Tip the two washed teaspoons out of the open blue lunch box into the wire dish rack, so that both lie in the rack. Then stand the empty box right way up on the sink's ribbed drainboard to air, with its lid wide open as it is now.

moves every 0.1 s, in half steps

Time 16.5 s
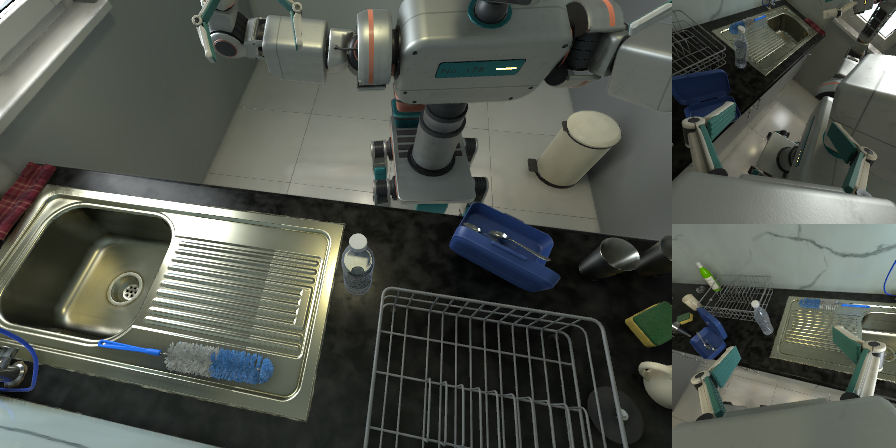C560 R458589390513561422402497481144e421625468 L607580402424564492473481594144e696609383

R500500500500500500460
R509508496500498496460
R521518488500498491460
R538536477500496482460
R557550466500494473460
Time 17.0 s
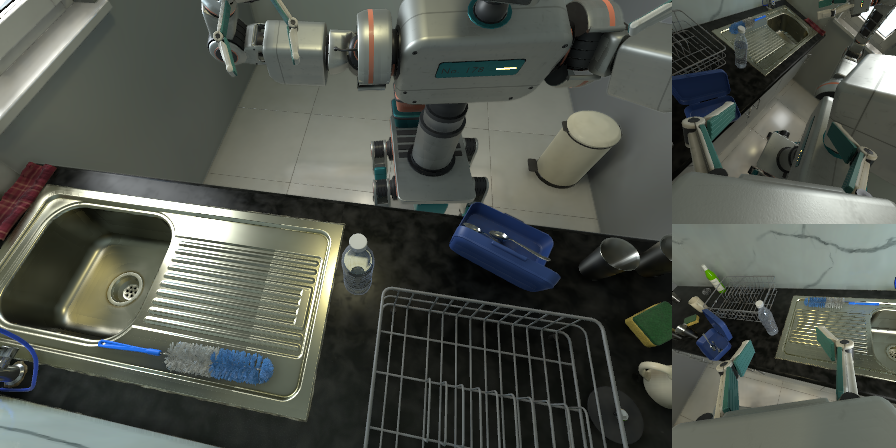C560 R462593388518560422402503480098e421628465 L607580402424564491473481594144e696609383

R577566458501492462460
R593574453504490457460
R604578449508490453471
R612576451512492453500
R617574453516494454500e529586396
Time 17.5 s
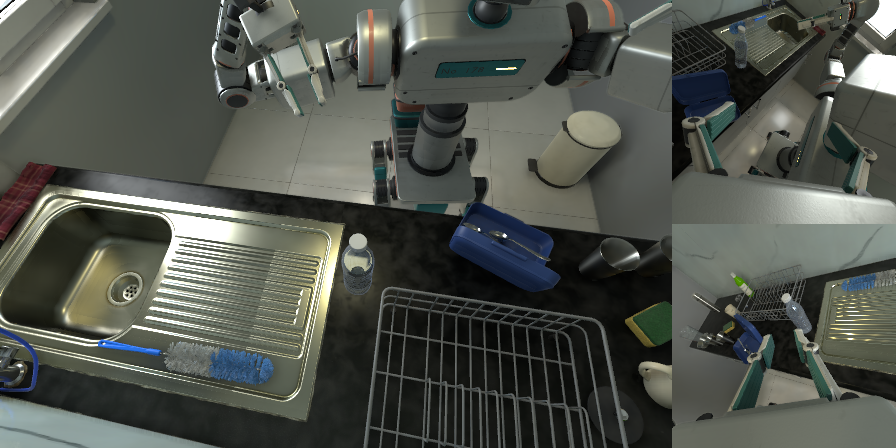C560 R482608378540554426409534476035e422647444 L606580402424564491473481594144e696609383

R623568461521496457500e535568399
R627562465528498462500e538544401
R631554469534502468500e537516402
R634550478537506476500e542488398
R635548485541512485500e549464388
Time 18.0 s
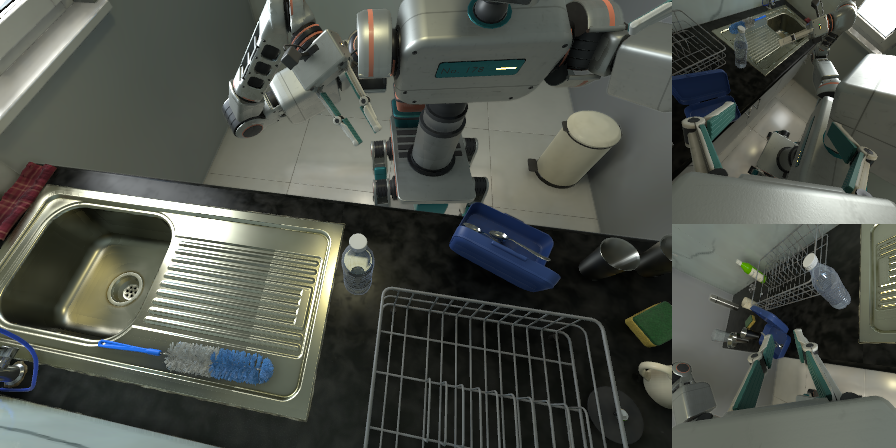C560 R509621371552558437420559487035e429655423 L606580402424564491473481594144e696609383

R635548489541516494500e563440379
R632548495540520504500e577422373
R628554499538526514500
R622562498532528521500
R615570497527532527500
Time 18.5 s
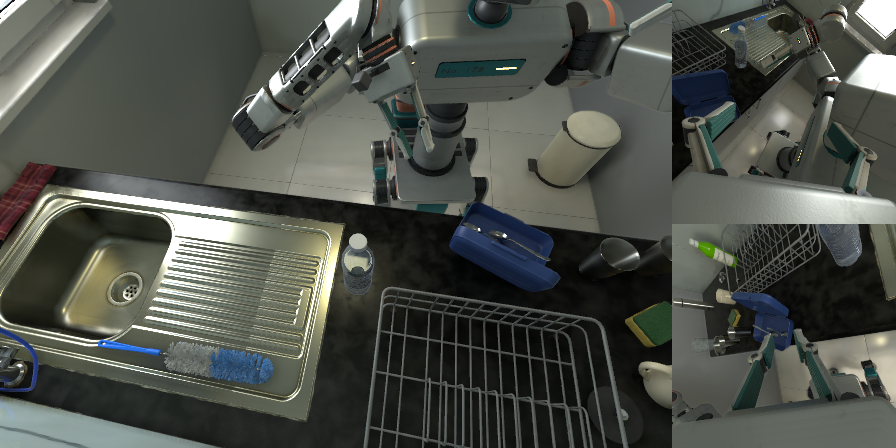C560 R536632370538576448417553517035e445639398 L607580402424564492473481594144e696609383

R610574495521532530500e615392412
R605582492514534534500e620382430
R599588489507534535500e626382444
R594594487502532537500e639386455
R590598485499532538500e658400461
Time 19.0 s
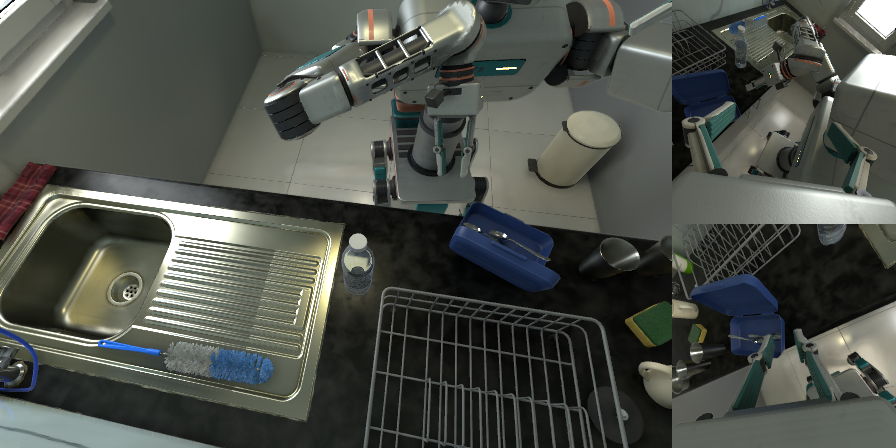C560 R557650368505586449413529541035e471616382 L606580402424564492473481594144e696609383

R583598481496530534500e660418470
R575594479493528532500e660436479
R561580481493524528500e641462486
R547564486494520521500e620478493
R532544489496512513500e580490497
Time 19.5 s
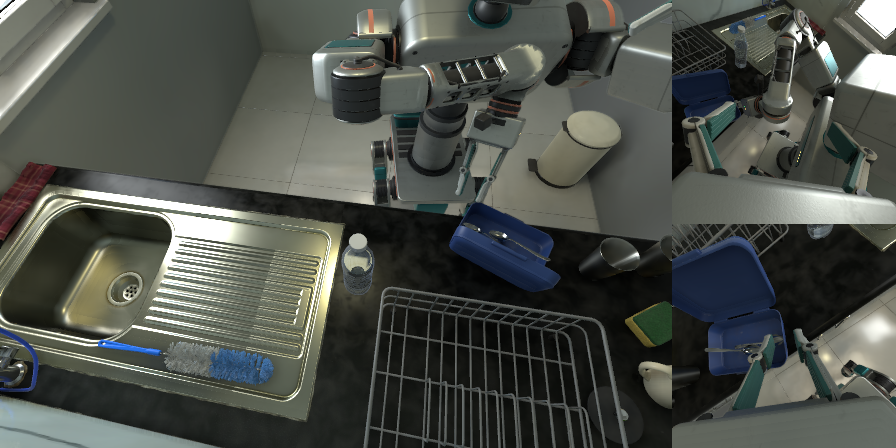C560 R571667364477582448418513556035e503603378 L607580402424564492473481594144e696609383

R516522495497506505500e538492501
R505508498
hold
hold
hold
R497514492
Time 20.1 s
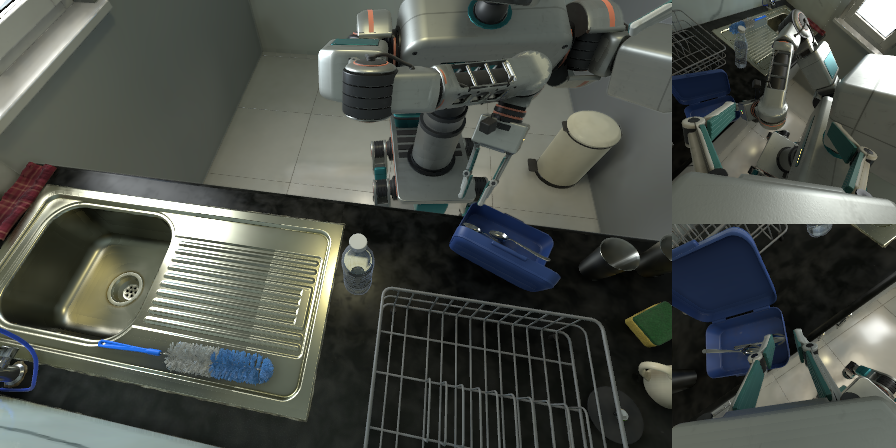C560 R573669364475581447419512557035e508602378 L607580402424564492473481594144e696609383

R494530481
R487552467
R483562458
R480564459
R483560462e483532489
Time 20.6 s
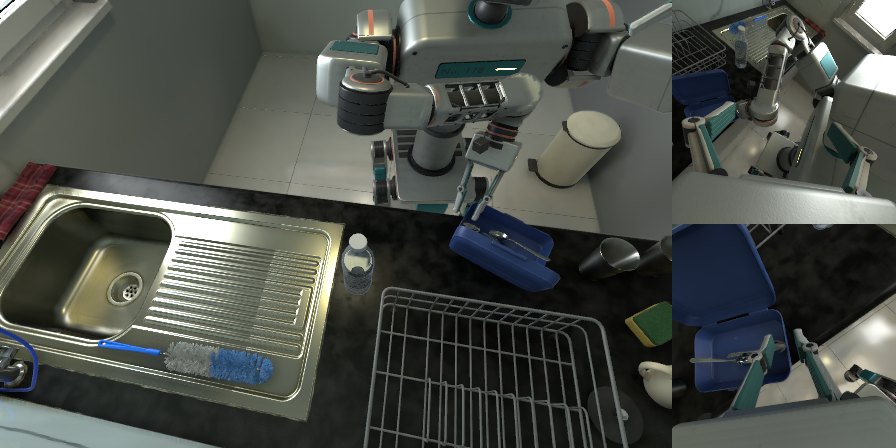C560 R570679358475581448419512557035e505608375 L607580402424564492473481594144e696609383

R486550470e489520495
R488538474e492510498
R491528482
R494520486
R496516491500500500500
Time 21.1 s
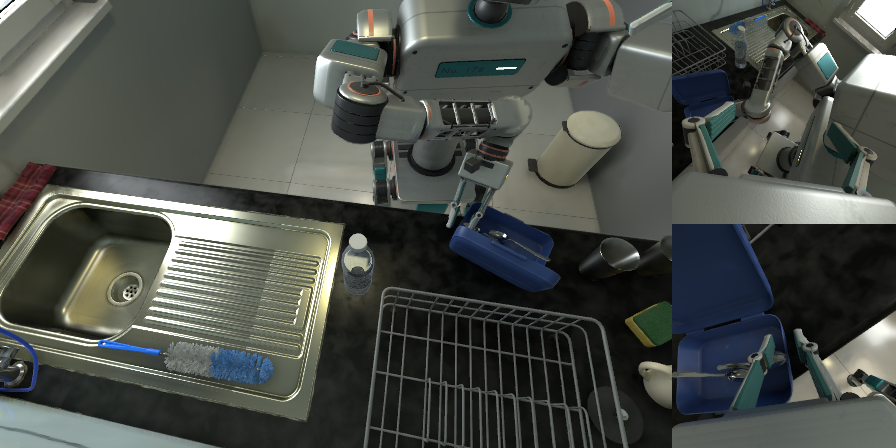C560 R568687353475581447419512557035e503612374 L606580402424564492473481594144e696609383

R497510492
hold
R499502497
hold
R500502500500500500465
hold
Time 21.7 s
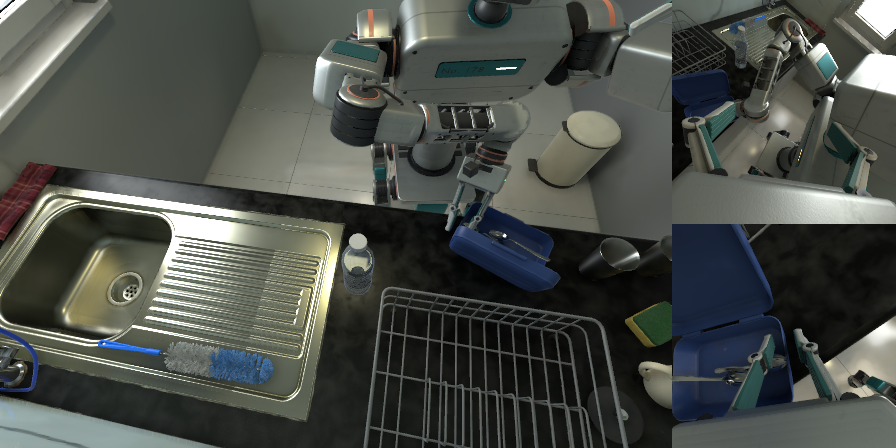C560 R567688352475581447419512557035e503613374 L607580402424564492473481594144e696609383

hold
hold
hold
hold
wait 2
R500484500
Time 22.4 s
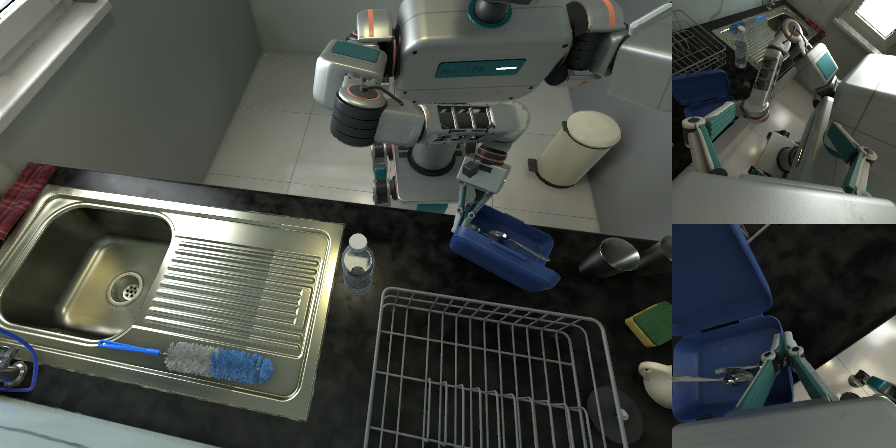C560 R567688352475581447419512557002e503613374 L607580402424564492473481594144e696609383

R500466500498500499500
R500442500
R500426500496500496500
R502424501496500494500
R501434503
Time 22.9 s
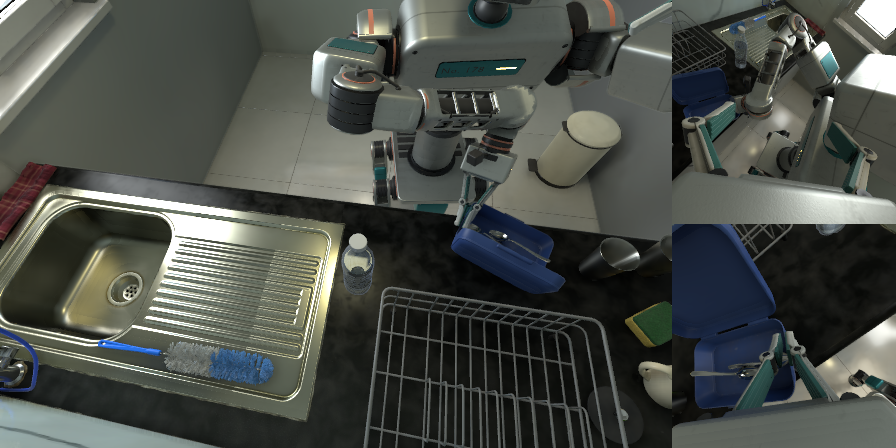C560 R567677352477581446419514557007e501606376 L607580402423564492473481594144e696609383

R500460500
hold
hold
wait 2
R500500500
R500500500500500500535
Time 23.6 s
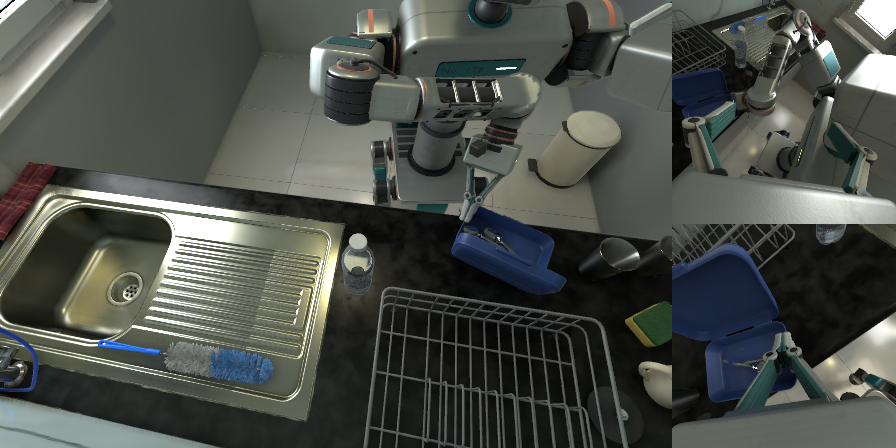C560 R567672352477581446419515557000e500603378 L607580402424564492473481594144e696609383

hold
hold
hold
hold
hold
hold
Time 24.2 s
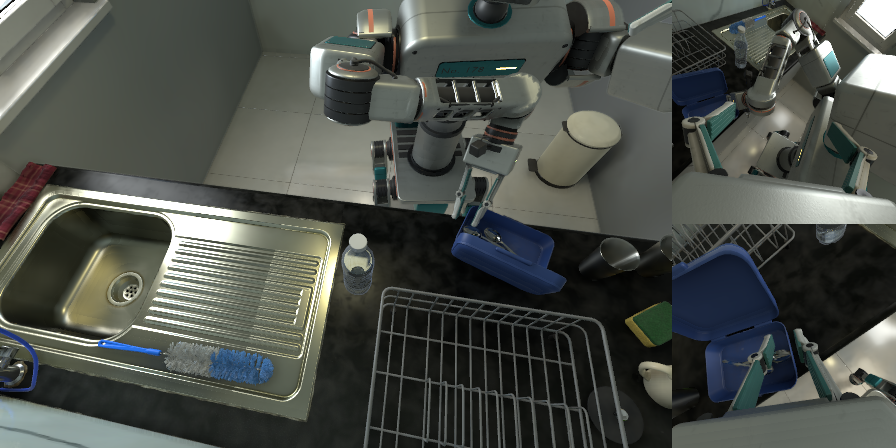C560 R567672352477581446419515557035e500603378 L607580402424564492473481594144e696609383

R499512497500498500500
R498530495501496503500
R498548490503492504500
R498560486502490505500
R499558488
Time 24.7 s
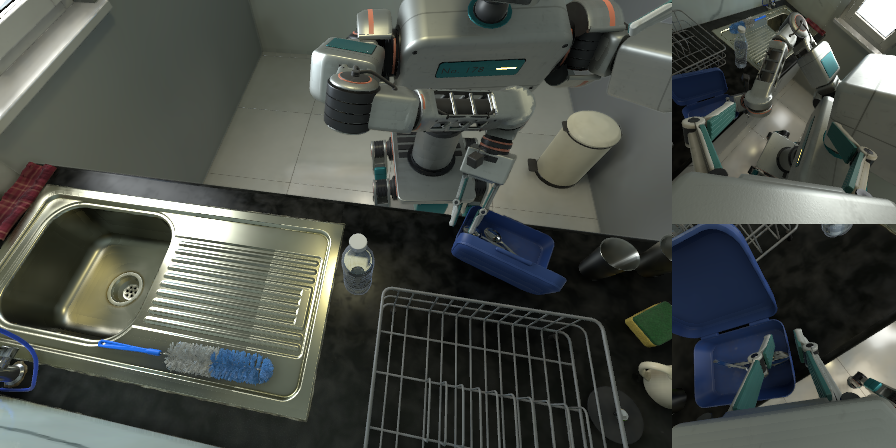C560 R567680350478581446416512554035e500607376 L607580402424564492473481594144e696609383

R498550490
R499538493500498500500
R498528495
R500522496
R500516496
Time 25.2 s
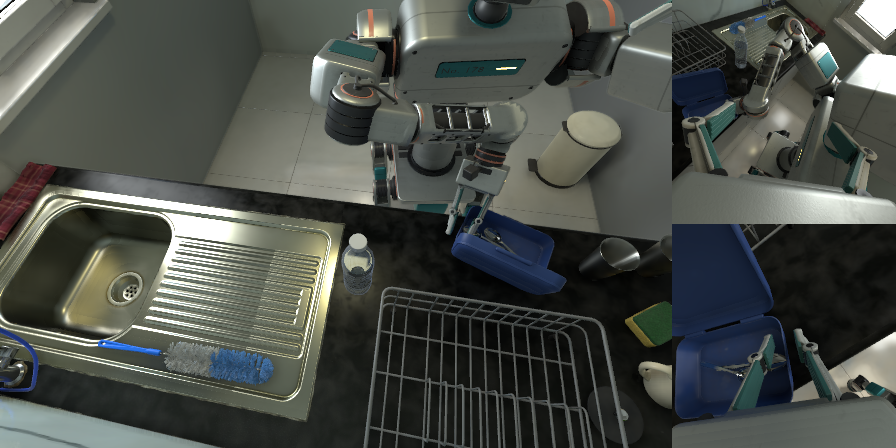C560 R567687349478581446416512552035e500612374 L607580402424564492473481594144e696609383

hold
hold
hold
R500500500500500500465
hold
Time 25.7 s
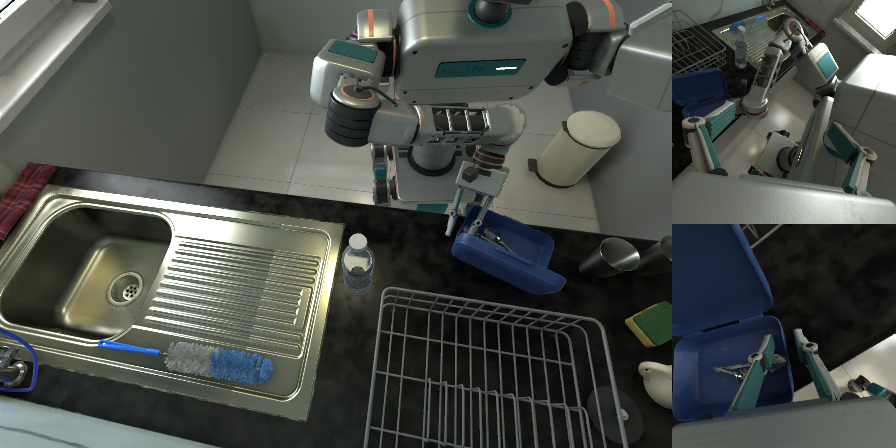C560 R567688348478581446416512552029e500613374 L607580402424564492473481594144e696609383

hold
hold
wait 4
R499486502
R499468502498500499500
R500442500499500497500
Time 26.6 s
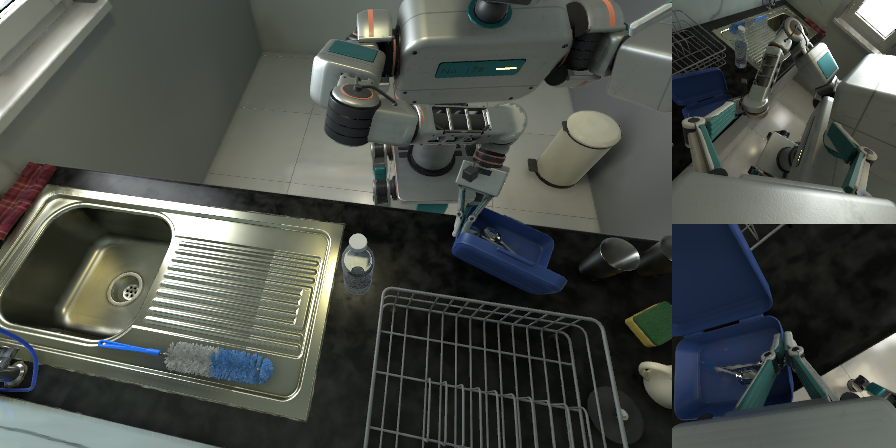C560 R567686349478581446416512552002e500612374 L607580402424564492473481594144e696609383

R501424498497500496500
R503422499496500494500
R502432501
R501456503
R500476500497500496500
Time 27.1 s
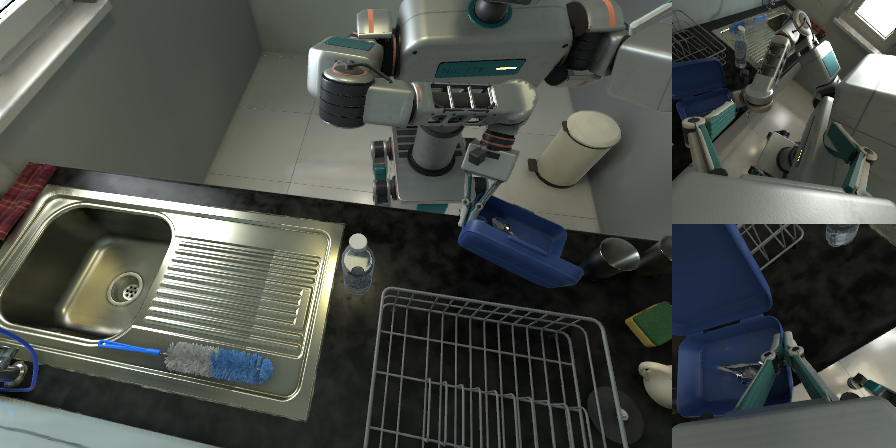C560 R567673349480581446416514552002e498604378 L606580402423564492473481594144e696609383

R500492500
hold
hold
R488486487497498496500
R475474474497494496500
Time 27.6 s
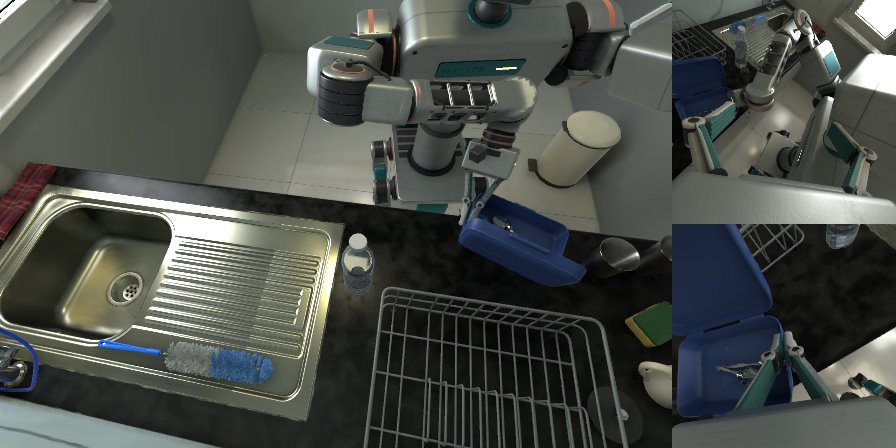C560 R567672348480581445416514552002e497604378 L607580402423564492473481594144e696609383

R453454456497490496500
R439442443499486497500
R428428430499484497500
R420422422501484498500
R417418416500484500500
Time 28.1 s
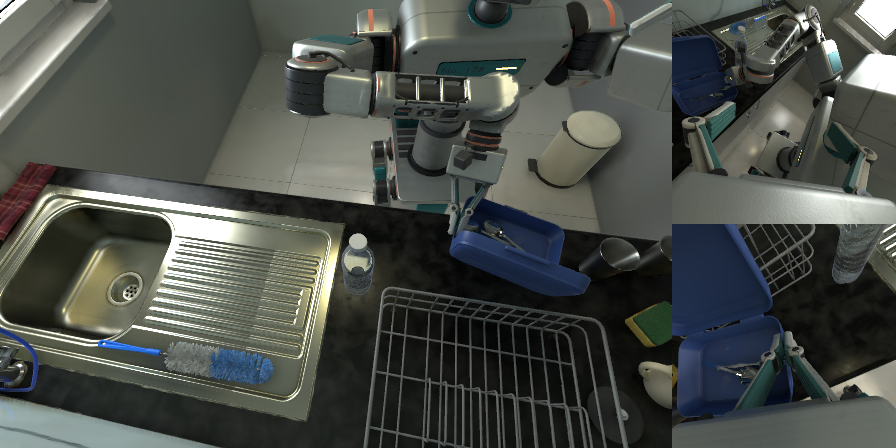C560 R554660336486582444411515543002e480602384 L607580402423564492473481594144e696609383

R415422415501482503500
R415424411502482505500
R411428409503480508500
R412430407504480511500
R413430405504480515500
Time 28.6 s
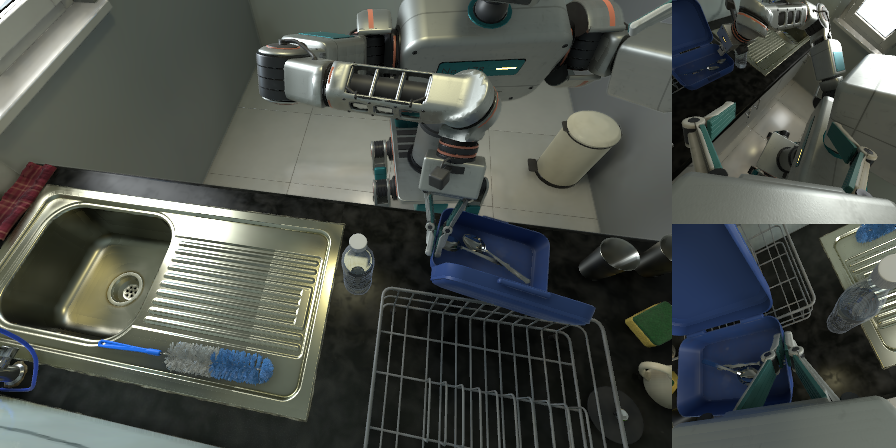C560 R536645318490584446405508531002e468600391 L606580402423564492473481594144e696609383

R417432403504480518500
R416436400503478521500
R418442396504478524500
R418450392504476527500
R420460386503476530500
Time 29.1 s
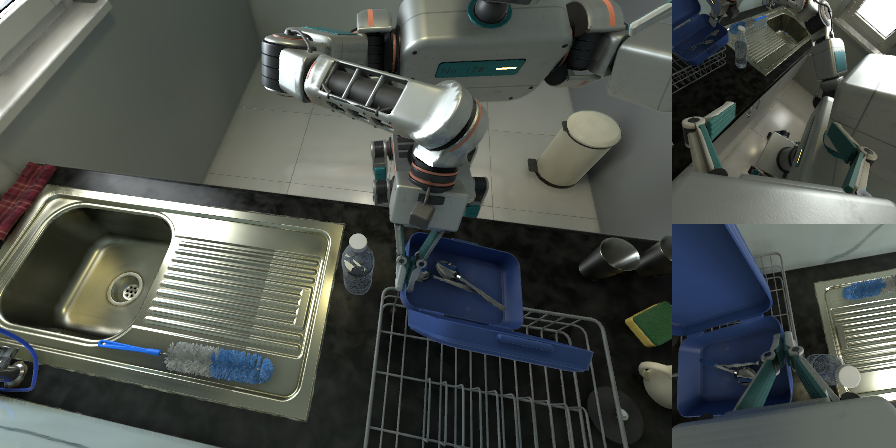C560 R518633297484585449402491515002e473596390 L606580402424564491473481594144e696609383

R427470383504474533500
R434484386502472537500
R446488393501472538500
R465486409497472541500
R485474423495474542500
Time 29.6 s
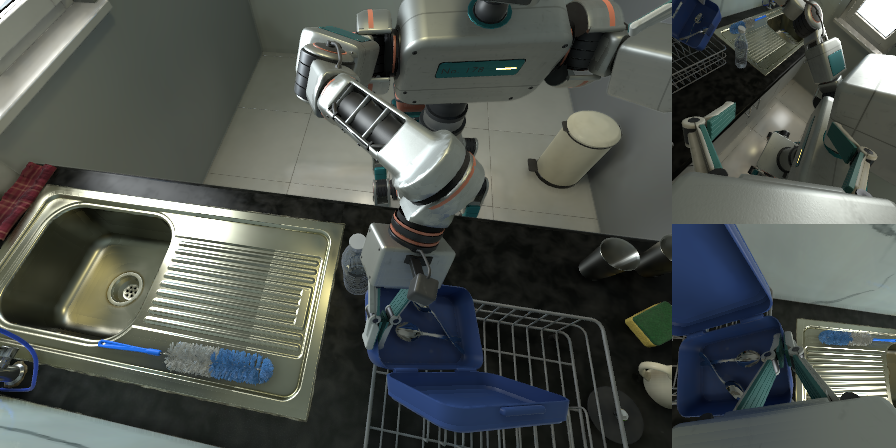C560 R506629275474582448405468497002e490598383 L606580402424564491473481594144e696609383

R505466440493474541500
R519460453493474541500
R529462463493474541500
R535466470492476543500
R541468476490476542500
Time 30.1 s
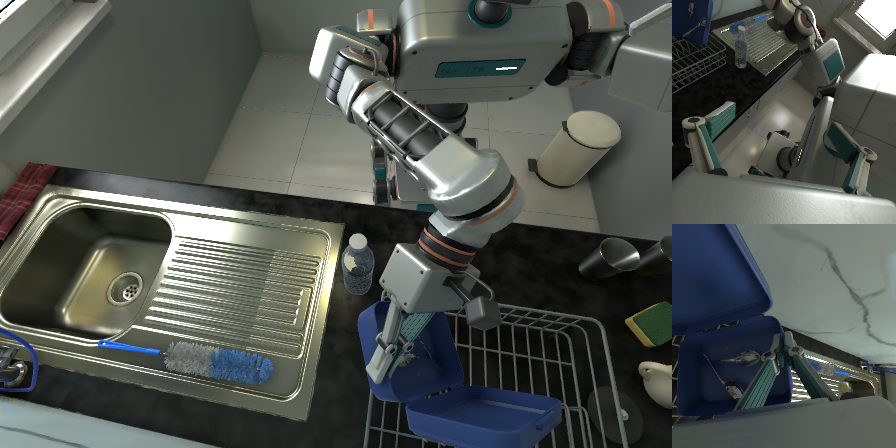C560 R508622263460567438424438481002e503598380 L606580402424564492473481594144e696609383

R543472481488476541500
R547474487487476540500
R547478495487478540500
R549482500488478538500
R551486505488478538500
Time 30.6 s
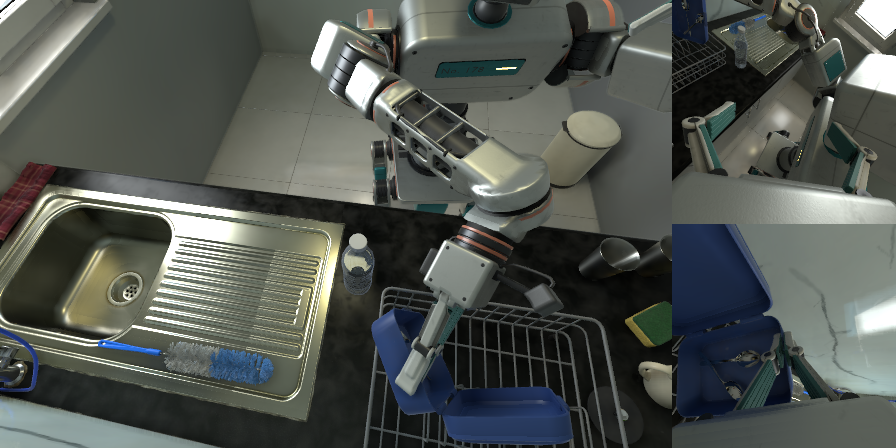C560 R517617261453547425451416478002e504596381 L607580402424564492473481594144e696609383

R551486510488480537500
R547486512488484534500
R546486516487486530500
R541488516488488528500
R538488519489490526500
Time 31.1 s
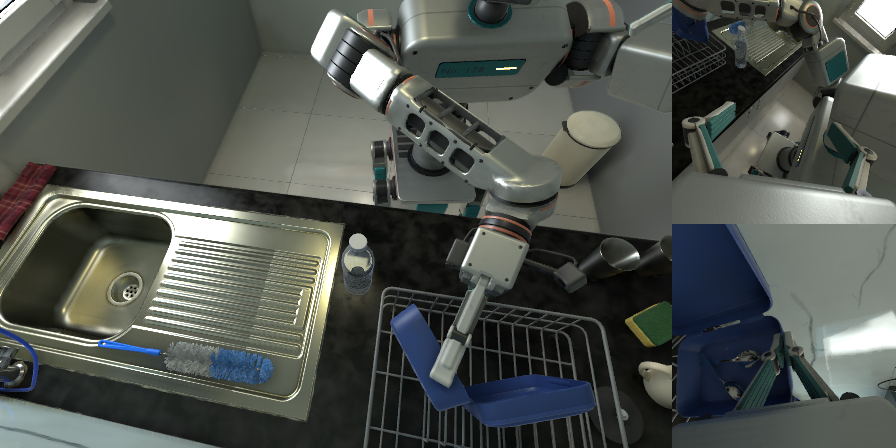C560 R527614263453528416476405482002e504592383 L607580402424564492473481594144e696609383

R535488520490492524500
R537486521488494523500
R538486521488494523500
R540484522487494525500
R540482522487496525500
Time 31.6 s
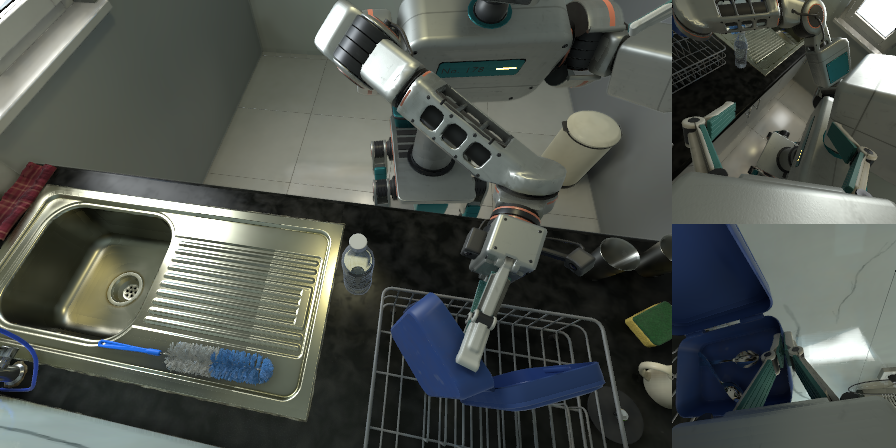C560 R534612267454513412494401489002e508588386 L607580402424564492473481594144e696609383

R542484523487496525500
R542484523487498522500
R537486521488498519500
R528488516490500515500
R519492512495500511500
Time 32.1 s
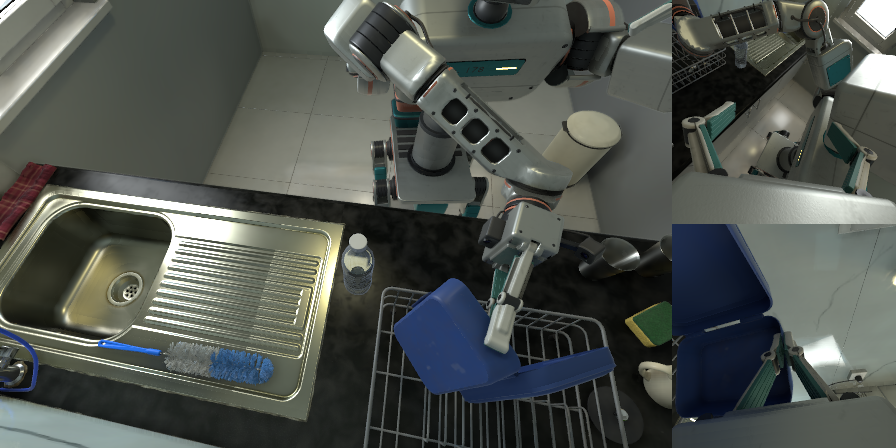C560 R542609271455498411510401497002e515586387 L607580402424564492473481594144e696609383

hold
hold
hold
R500498500
R500498500499500502500
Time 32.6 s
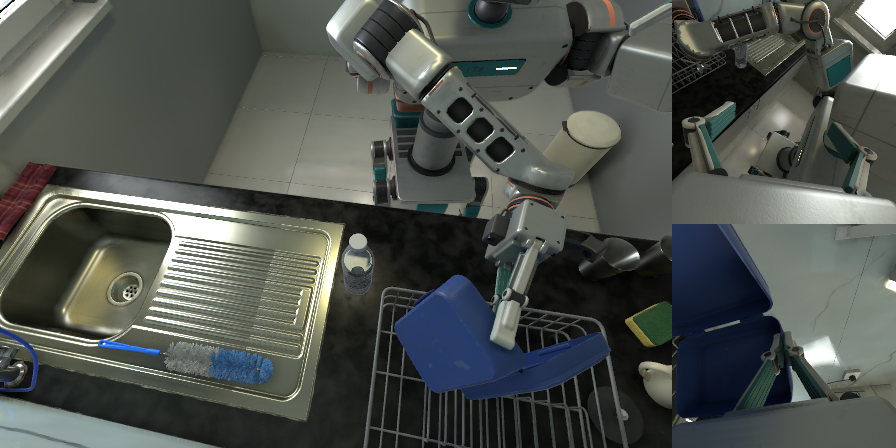C560 R544609272455496411512401498002e516585388 L607580402424564492473481594144e696609383

hold
hold
R487488498500500496500
R471478495504502488500
R446462491508504479500
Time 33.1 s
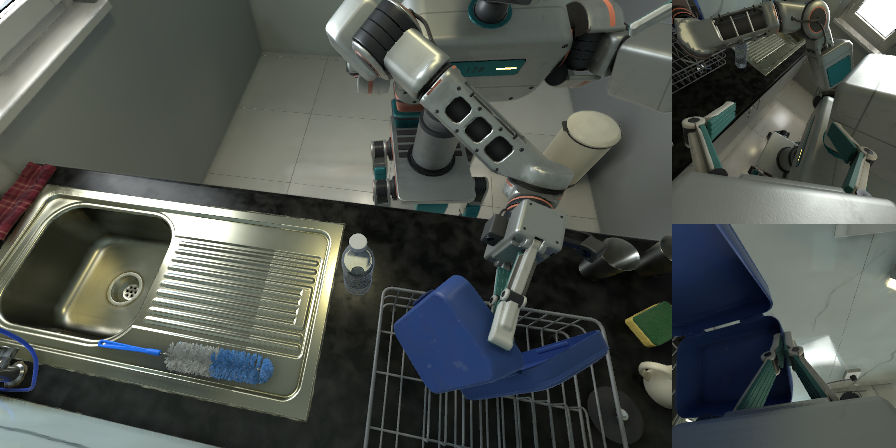C560 R542607272455497411510401498002e515585388 L607580402423564492473481594144e696609383

R428454488513506473500
R410446488517508466500
R395444490517508462500
R385444494518510460500
R378448497516510459500
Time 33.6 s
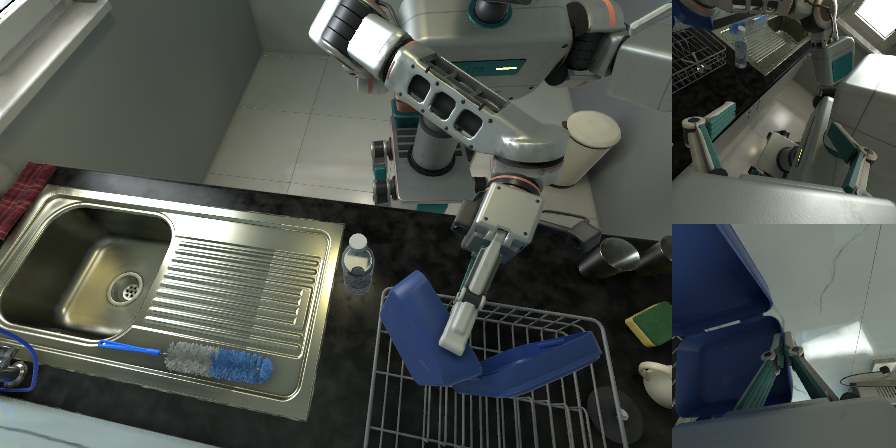C560 R523597269452519415486402486002e501583390 L607580402423564492473481594144e696609383

R377452501517510457500
R376460503517510457500
R374468506515510456500
R374476511515510456500
R374486515515510456500
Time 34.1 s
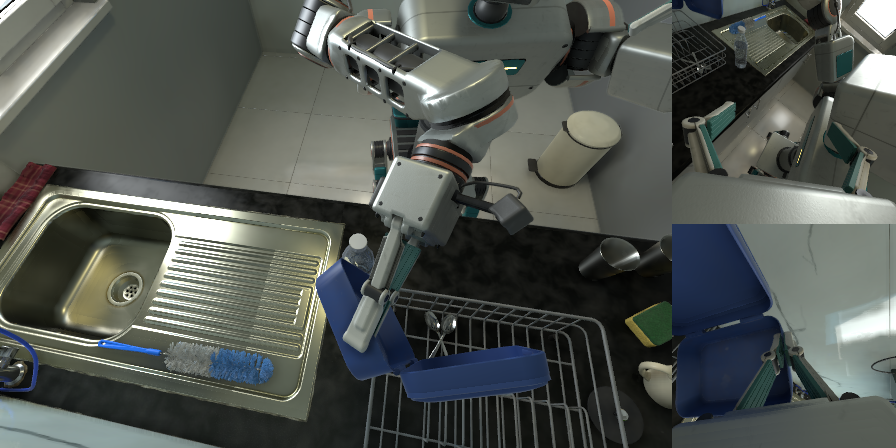C560 R497589270456544422455414477002e488583393 L607580402423564492473481594144e696609383

R375496518515510456500
R377510522513510455500
R378522524514510453500
R381538528514510453500
R382548530514510453500
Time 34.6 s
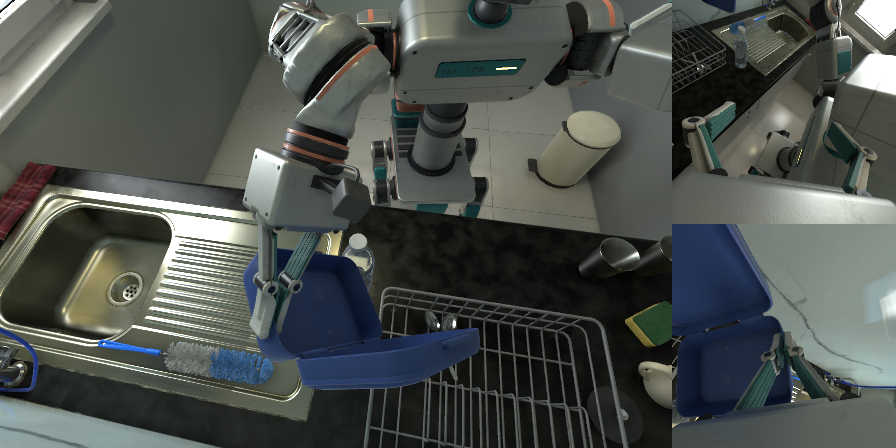C560 R472592274469565431428436472002e478587394 L606580402423564492473481594144e696609383

R386562535513510455500
R390570537513508455500
R400582539513508455500
R406592540512508457500
R416602539512508459500
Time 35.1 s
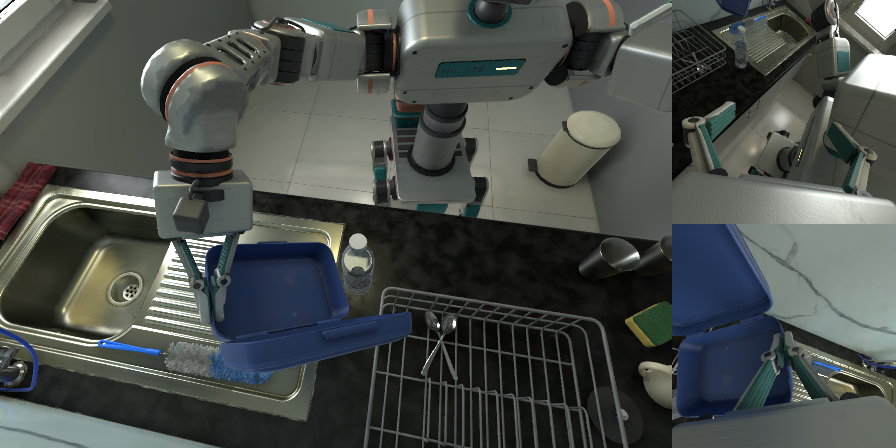C560 R449607282488578439411464472002e464595397 L607580402423564492473481594144e696609383

R422608539510508462500
R429612539509506464500
R436614539508506466500
R440618539508506466500
R442618540506506465500
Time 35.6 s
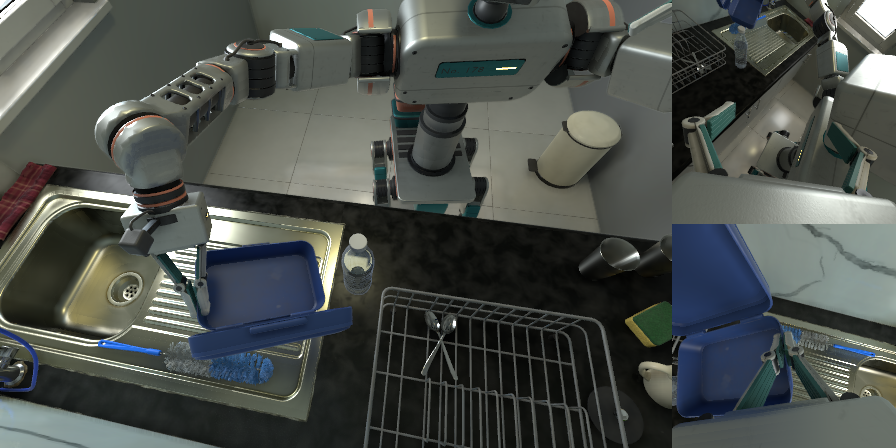C560 R435628289503582443404487475002e448608403 L606580402424564492473481594144e696609383

R443620543507506468500
R444618546505506471500
R443616547504506475500
R442614549503506477500
R439614550503506481500
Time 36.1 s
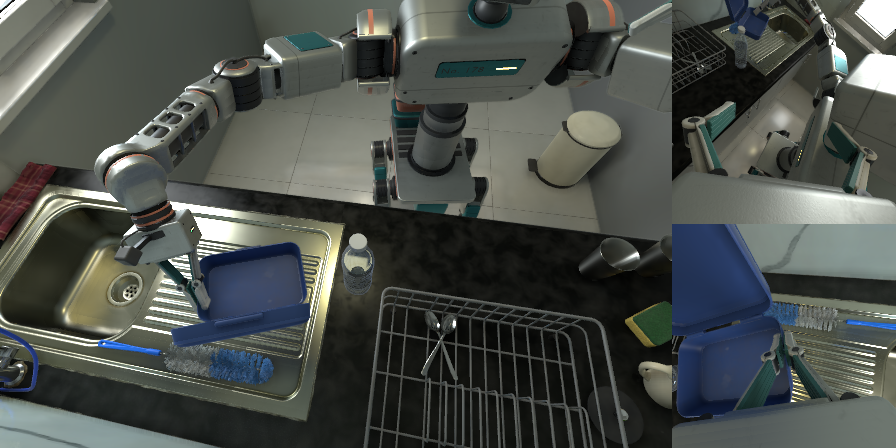C560 R422656299518582446402509480002e436622412 L607580402424564492473481594144e696609383

R441614551503506486500
R445610547500506491500
R454604542
R466592532500504496500
R478576522
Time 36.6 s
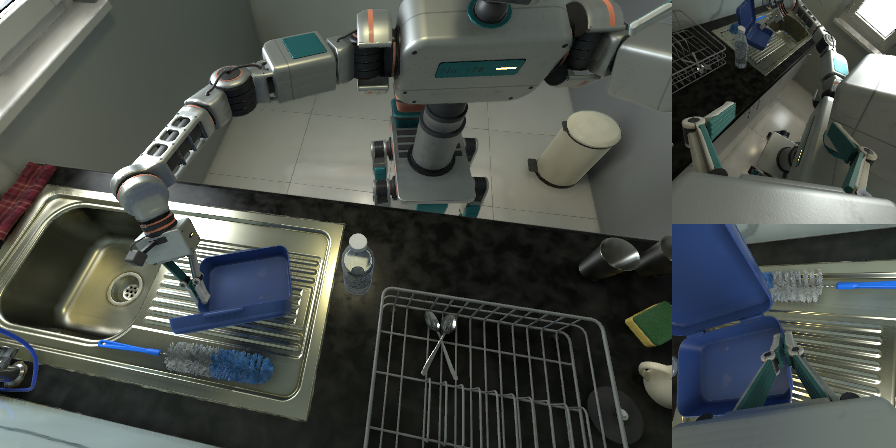C560 R411679308521581445402515484002e429633421 L606580402424564492473481594144e696609383

R487558512
R492542507
R495530506
R496522504
R498512504
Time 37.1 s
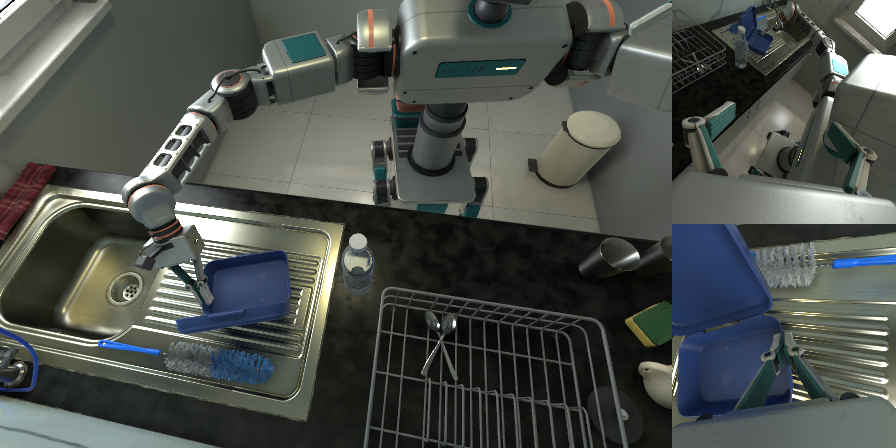C560 R409689309521581445402515484002e428637423 L606580402424564492473481594144e696609383

R501506503501500498529
R502504501500500500500
R500502500
R500502500
hold
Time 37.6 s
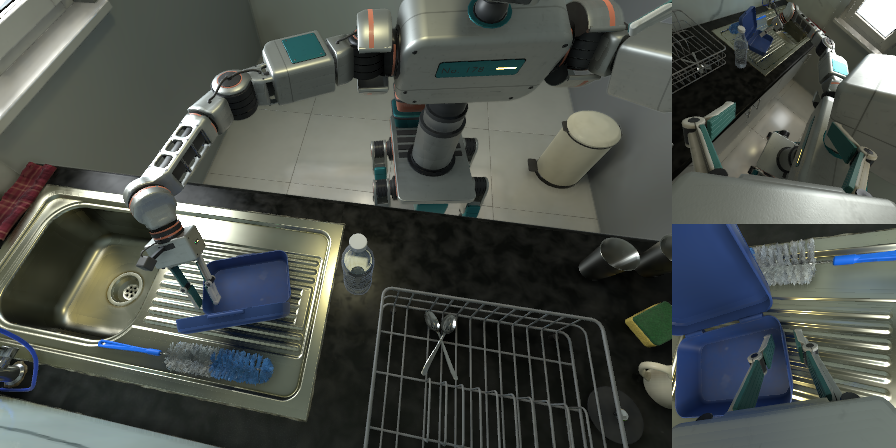C560 R409690309522581445402516484035e428637423 L607580402424564492473481594144e696609383

hold
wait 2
R495482511
R491462522
R485438539
R482422549
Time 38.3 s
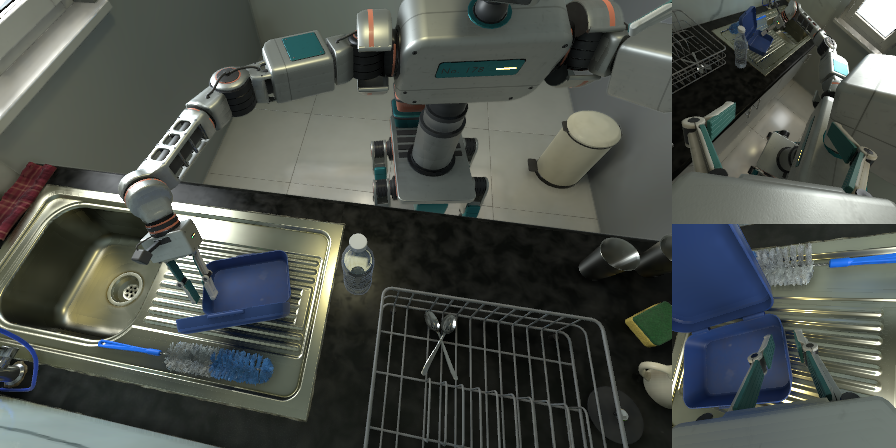C560 R408685312522581445402515484035e427636426 L606580402424564492473481594144e696609383

R479408556
R478402558
R478406554
R480418548
R484436537
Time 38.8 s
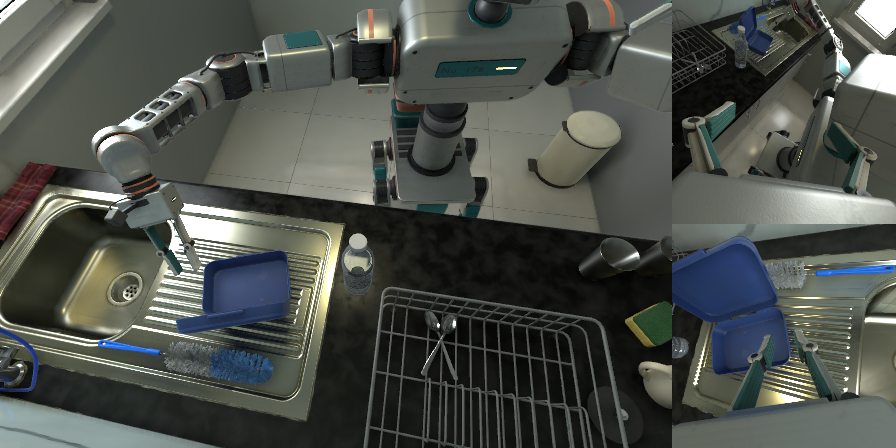C560 R404666324522581445402515484035e424632434 L607580402423564492473481594144e696609383

R488454528
R495472515
hold
hold
R500498500
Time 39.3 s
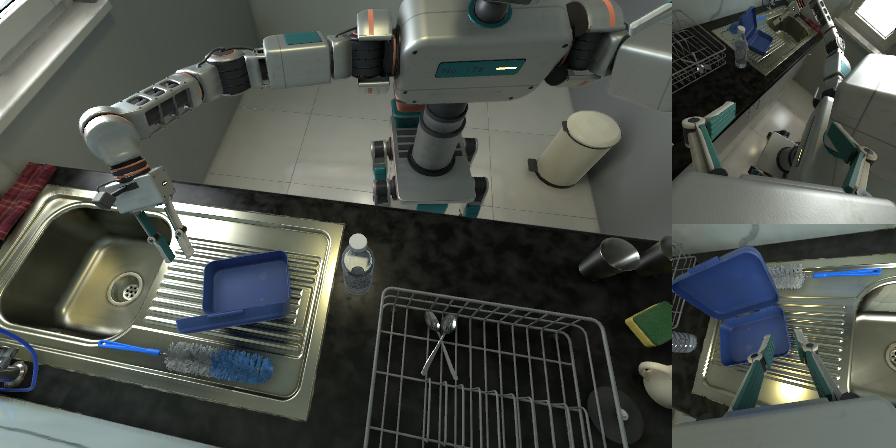C560 R402660327522581445402516484035e424631436 L607580402424564492473481594144e696609383

hold
hold
hold
hold
hold
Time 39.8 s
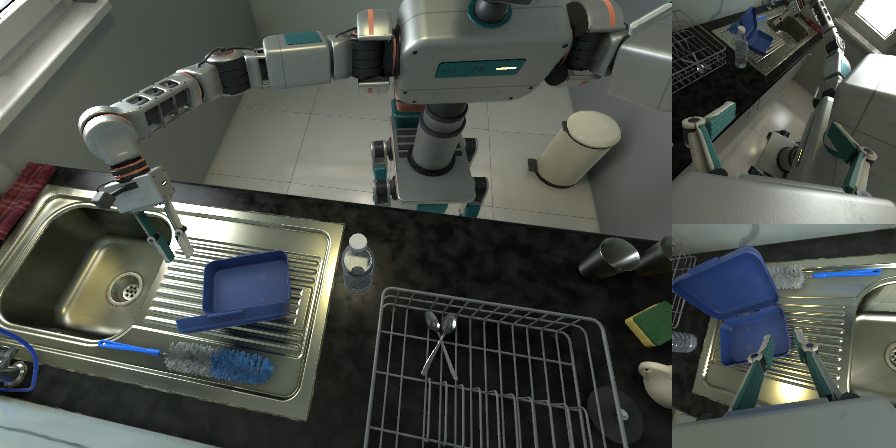C560 R402660327522581445402516484035e424630436 L607580402424564492473481594144e696609383

hold
hold
hold
hold
hold
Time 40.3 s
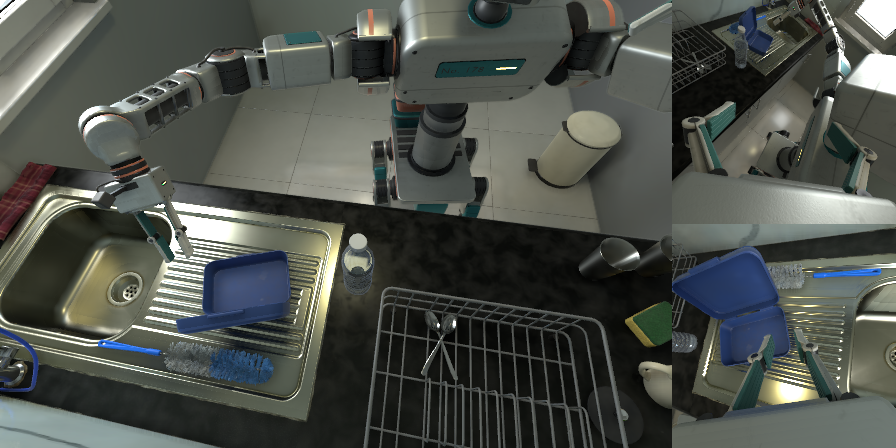C560 R402660327522581445402516484035e424630436 L607580402424564492473481594144e696609383

done
